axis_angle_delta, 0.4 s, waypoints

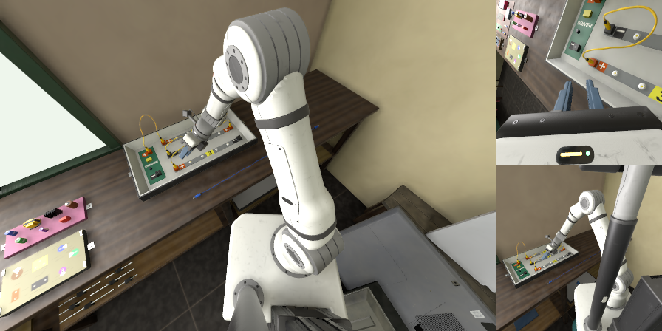R 386 434 128, -26 64 -73, 81 -27 -52, 23. Camera -7 153 686, 53 2 -85, 4 -100 0

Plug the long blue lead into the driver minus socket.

position: -2.2 -3.5 3.0; rotation: -0.23 0.71 -0.66 26.1
